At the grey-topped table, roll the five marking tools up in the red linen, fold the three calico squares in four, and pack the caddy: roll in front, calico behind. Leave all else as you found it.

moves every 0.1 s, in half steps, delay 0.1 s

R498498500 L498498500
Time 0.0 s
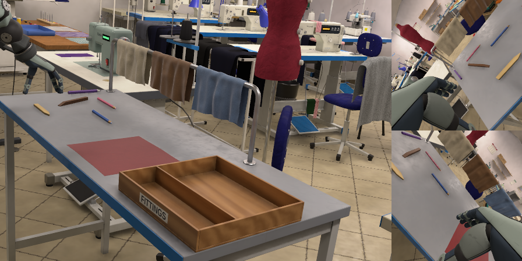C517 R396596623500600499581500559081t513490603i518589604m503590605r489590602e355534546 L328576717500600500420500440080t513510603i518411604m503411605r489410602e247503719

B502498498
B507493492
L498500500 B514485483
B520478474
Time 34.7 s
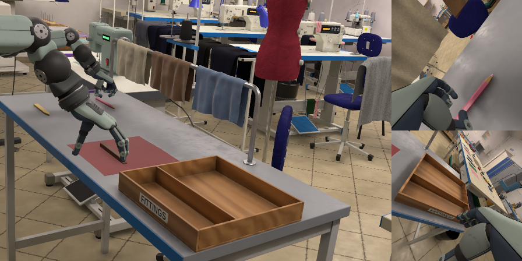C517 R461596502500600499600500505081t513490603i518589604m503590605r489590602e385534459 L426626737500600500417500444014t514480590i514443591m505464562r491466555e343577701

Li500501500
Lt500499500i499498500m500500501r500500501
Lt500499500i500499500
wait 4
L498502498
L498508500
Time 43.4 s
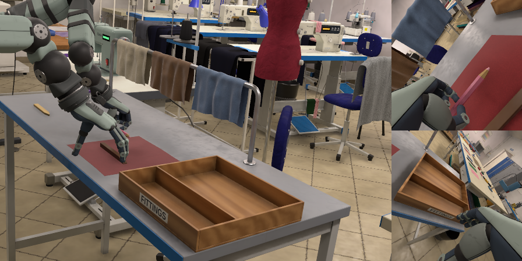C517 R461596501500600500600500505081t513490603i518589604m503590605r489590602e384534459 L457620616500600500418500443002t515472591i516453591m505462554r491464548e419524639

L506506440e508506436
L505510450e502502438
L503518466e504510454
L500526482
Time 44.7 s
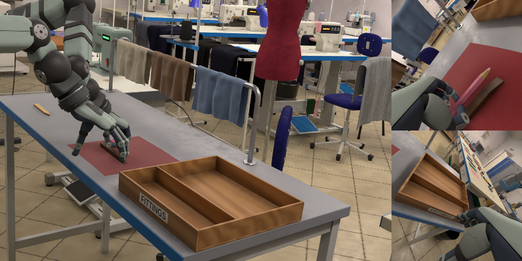C517 R461596501500600500600500505081t513490603i518589604m503590605r489590602e385534459 L458627604500600500418500443002t515472591i516453591m505462554r491464548e421529625

L498500504
hold
hold
L498502502
L500504502500498502500
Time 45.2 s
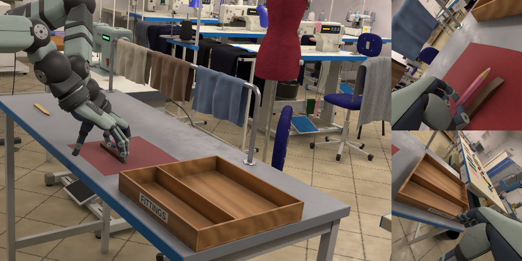C517 R461596501500600500600500505081t513490603i518589604m503590605r489590602e385534459 L458628604500600500418500443002t515472591i516453591m505462554r491464548e421529625

L500506502500496502500
L500504502
L498504502500498500500
Lt501497499i500503499
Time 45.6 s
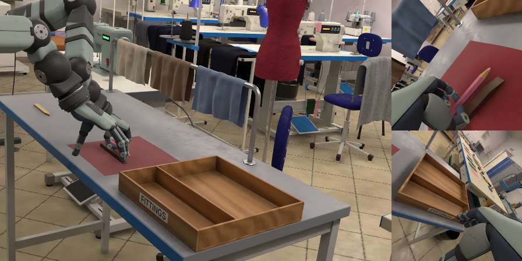C517 R461596501500600500600500505081t513490603i518589604m503590605r489590602e385534459 L458629604499600500419499442002t515472591i516453591m505462554r491464548e422530624

L498500502500498500500t500499500i500501500
Lt500501500i500499500
hold
Lt500501499
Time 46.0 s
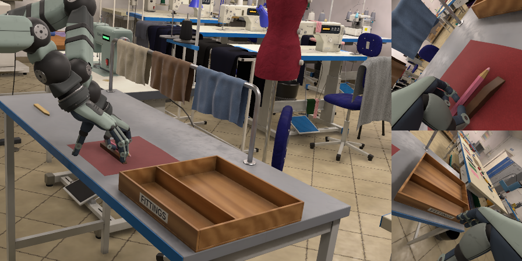C517 R461596501500600500600500505081t513490603i518589604m503590605r489590602e385534459 L458629604499600500419499441004t515473591i516451592m505462554r491464548e422530624

Lt500501500i500499500
Lt500503500i500497500
Lt500504500i500496500
Lt500503500i499495500m500501503r500501502
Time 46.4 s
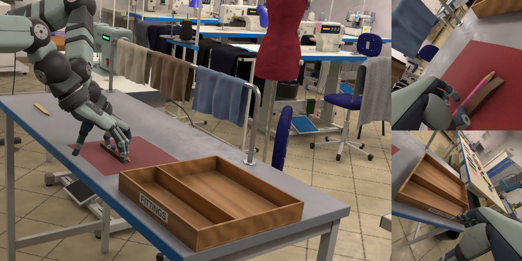C517 R461596501500600500600500505081t513490603i518589604m503590605r489590602e385534459 L458629604499600500419499441007t515476591i516449592m505462554r491464548e422530624

Lt500501500m500500505r500501504
Lt500499500m500501506r500502505
Lm500500505r500501504
Lr500501503
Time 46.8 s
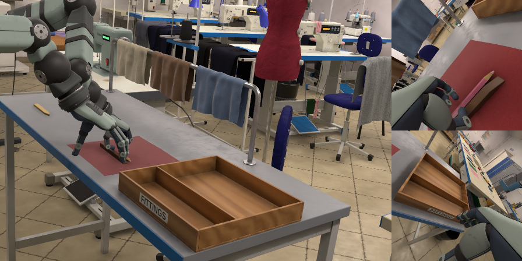C517 R461596501500600500600500505081t513490603i518589604m503590605r489590602e385534459 L458629604499600500419499441009t515476591i515446592m505464560r491466553e422530624

Lm500500502r500500502
hold
Lm500500501
hold
L498498502
L498486502
L498470504t500501500i500499500
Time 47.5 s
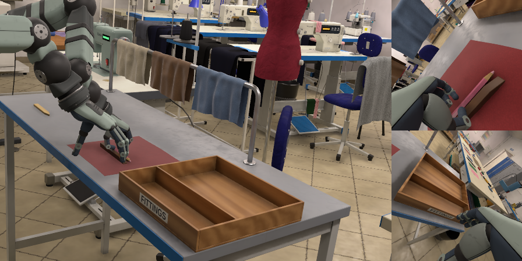C517 R461596501500600500600500505081t513490603i518589604m503590605r489590602e385534459 L458629604499600500419499441009t515476591i515446592m505463562r491466555e422529624

L494460520
L492460539500498500500
L488470565500488500500
L482486587500480500500
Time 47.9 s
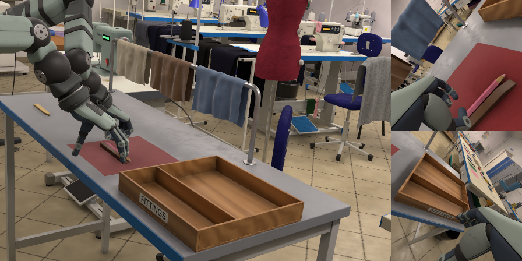C517 R461596501500600500600500505081t513490603i518589604m503590605r489590602e385534459 L457621610499600500420499440010t515477591i515445592m505463562r491466555e419523631

L480494601500478498500
L480496603500478498500
L478498602500480500500e483498575
L478498602500480500500e478502578
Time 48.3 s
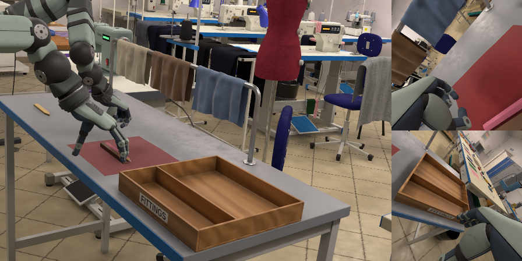C517 R461596501500600500600500505081t513490603i518589604m503590605r489590602e385534459 L453620631500600500431500427010t515477591i515445592m505463562r491466555e415521647

L478498604500480500500
L480496603500480500500t500501500i500499500
L480496601500480500500
L480496601502480498500
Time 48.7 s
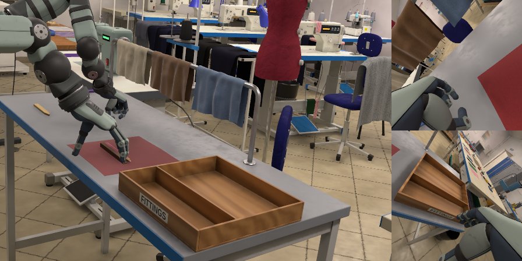C517 R461596501500600500600500505081t513490603i518589604m503590605r489590602e384534459 L449619653500600499443499418011t515477591i515444592m505463562r491466555e408521663

L478498602502480498500
L478498602500480500500e453512568
L474496600500480500500e451516566
L468498599500478500500
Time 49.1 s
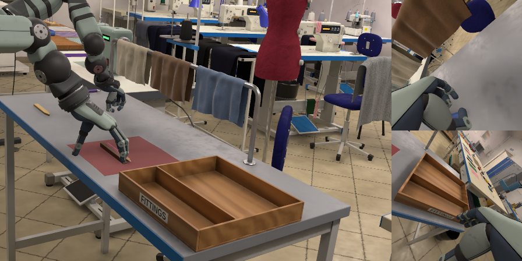C517 R461596501500600500600500505081t513490603i518589604m503590605r489590602e384534459 L445619675500600499456499410011t515478591i515444592m505463562r491466555e398523677

L462498597500474500500
L457500596502470500500
L453500592502470498500
L451498592502470500500
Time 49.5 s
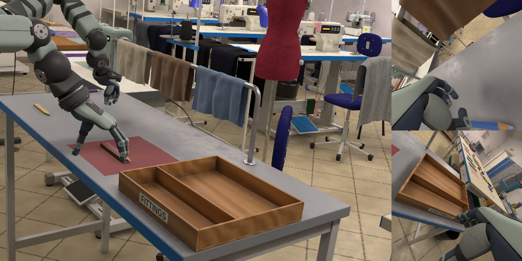C517 R461596502500600500600500505081t513490603i518589604m503590605r489590602e385534459 L436619696500600499475499403011t515478591i515444592m505463562r491466555e386526688

L451500592500472500500e460506522
L451500592500472500500i499499500
L451498592502470500500
L451498592502470500500
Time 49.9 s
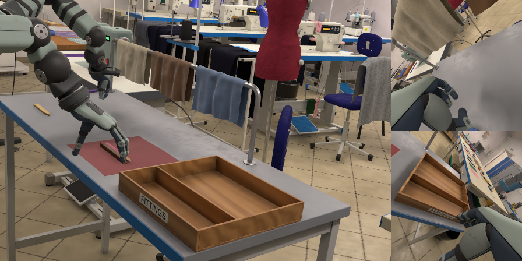C517 R461596502500600500600500505081t513490603i518589604m503590605r489590602e385534459 L426620715500600499496499400012t515478591i515443592m505463562r491466555e377528693

L453500592502470500500
L451500592500470500500
L451500590500472500500
L451500590502472500500
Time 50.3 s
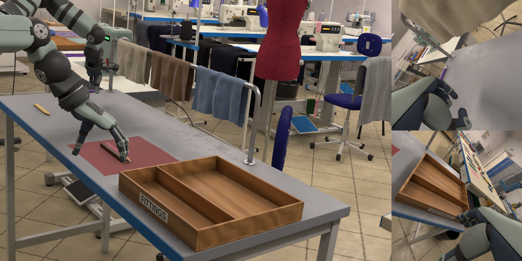C517 R461596502500600500600500505081t513490603i518589604m503590605r489590602e385534459 L416620736500600499518499402012t515478591i514443592m505463562r491466555e372531696

L451500590502470500500
L453500588502468500500t500501500
L456502582500472500500
L460506579500474500500
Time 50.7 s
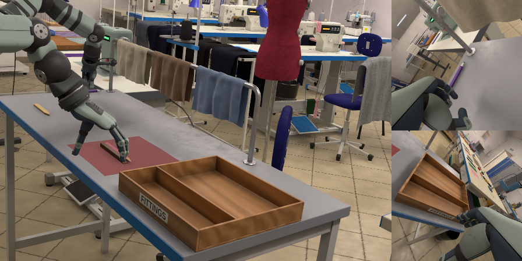C517 R461596502500600499600500505081t513490603i518589604m503590605r489590602e385534459 L406620755500600500540500408012t514478591i514443592m505463562r491466555e374537698

L463508575502476500500
L465512571502476500500
L470518559502480500500
L478522544502484500500
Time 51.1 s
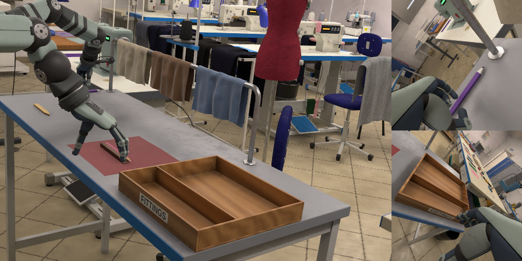C517 R461596502500600499600500505081t513490603i518589604m503590605r489590602e385534459 L398623771500600500555500417013t514478591i514443592m505463562r491466555e383548697

L485528527
L491534511
L494530501500500498500
L496520500
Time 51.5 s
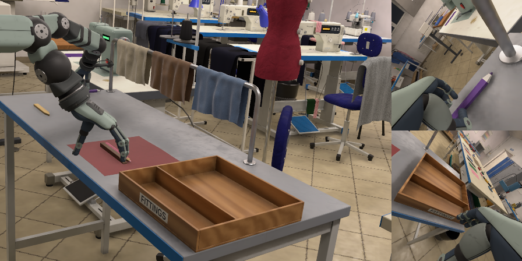C517 R461596502500600499600500505081t513490603i518589604m503590605r489590602e385534459 L396630776500600500559500420013t514478591i514443592m505463562r491466555e386556697

L498510498
hold
hold
hold
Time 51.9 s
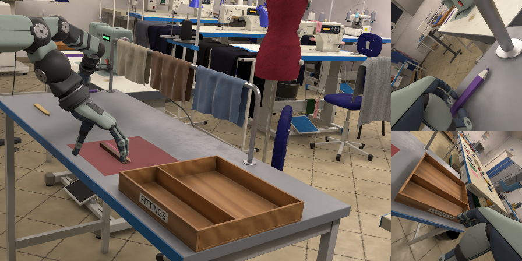C517 R461596502500600499600500505081t513490603i518589604m503590605r489590602e385534459 L396632776501600500559500420013t514478591i514443592m505463562r491466555e386557697

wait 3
L498496496
hold
hold
L496498498
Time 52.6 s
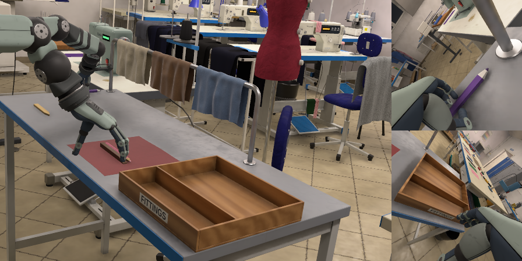C517 R461596502500600499600500505081t513490603i518589604m503590605r489590602e385534459 L396632776501600500559500420013t514478591i514443592m505463562r491466555e386557697

hold
L498500498
L500502498
L500504500
L502504500
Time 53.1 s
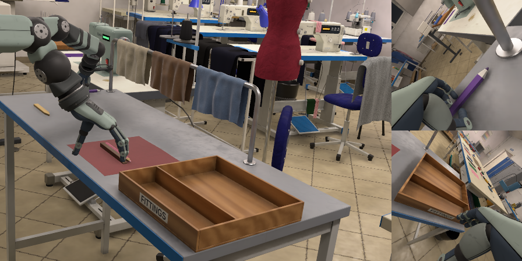C517 R461596502500600499600500505081t513490603i518589604m503590605r489590602e385534459 L396632776501600500559500420013t514478591i514443592m505463562r491466555e386558697

L500504500
L500504498500500500500
L500502498
L500500498
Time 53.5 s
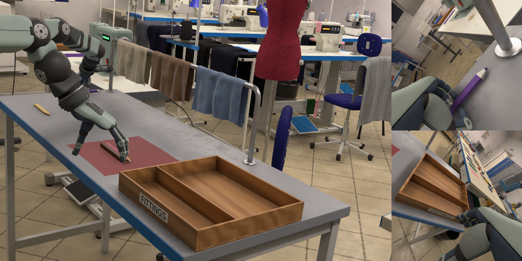C517 R461596502500600499600500505081t513490603i518589604m503590605r489590602e385534459 L396633776500600500560500420013t514478591i514443591m505463562r491466555e387559697

hold
Li500499501
L498502498
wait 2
Lt500496500i500503501
L498500498t500495500i500504501
Li500505501
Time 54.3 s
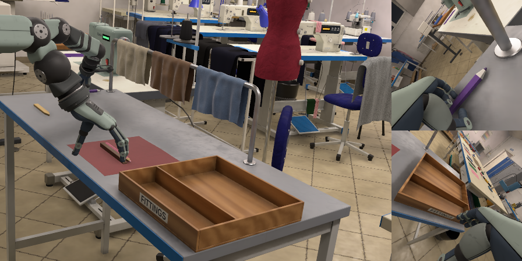C517 R461596502500600499600500505081t513490603i518589604m503590605r489590602e385534459 L396633776500600500560500420011t514477591i514444591m505463562r491466555e387559697

Li501505500
Li501505500
Lt500499500i501505500
Lt500502500i500501500
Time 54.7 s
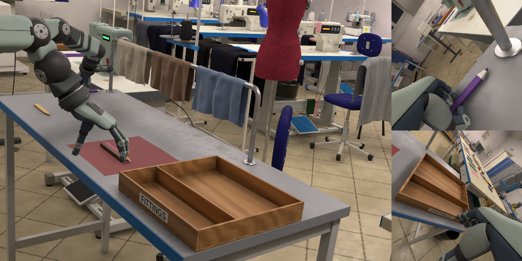C517 R461596502500600499600500505081t513490603i518589604m503590605r489590602e385534459 L397633776501600500560500420005t514474591i515449591m505463562r491466555e387559697

Lt500499499i500502499m500500499r500500499
Lt500498498m500500497r500500497
Lt500496498i500503499
L498500498m500500497
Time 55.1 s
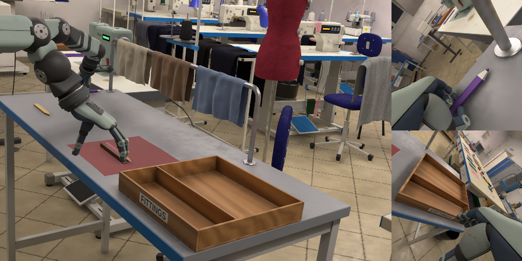C517 R461596502500600499600500505081t513490603i518589604m503590605r489590602e385534459 L397633776501600500560500420005t514474590i515450591m505463561r491466553e387559697

Lt501497499i501503499m500500497r500500498
L498500498r500500498
Lt501496499m500500497r500500498
Li500503500r500499498
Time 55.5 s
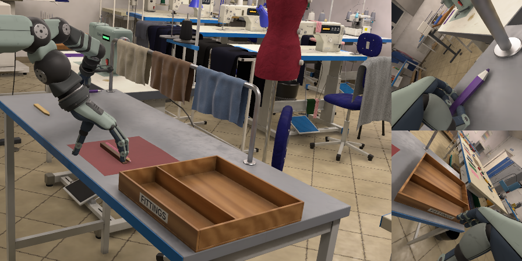C517 R461596502500600499600500505081t513490603i518589604m503590605r489590602e385534459 L396633776500600500560500420004t515474590i516451591m505463557r491466551e387559697

Lm500500498
hold
L498502498
Li500503499m500499499r500499499
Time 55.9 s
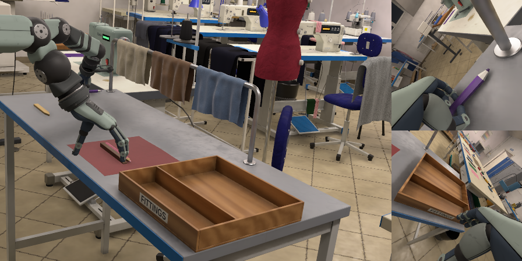C517 R461596502500600499600500505081t513490603i518589604m503590605r489590602e385534459 L397633776500600500559500420003t515473590i515451591m505463555r491465549e387559697

L498500498
hold
hold
L498494498
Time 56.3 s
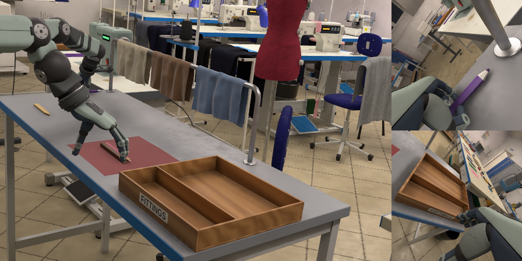C517 R461596502500600499600500505081t513490603i518589604m503590605r489590602e385534459 L397633776500600500559500420004t515473590i515451591m505462554r491464548e387559697

L498488498
L498482500
L498480498
L498478498
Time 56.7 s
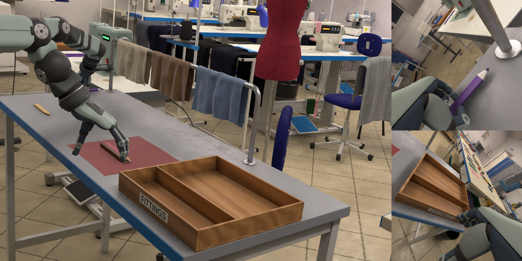C517 R461596502500600499600500505081t513490603i518589604m503590605r489590602e385534459 L397631776500600500560500420004t515473590i515451591m505462554r491464548e387557697

L498478496
L501476490500504500500
L502474482500506500500
L507468471500508500500
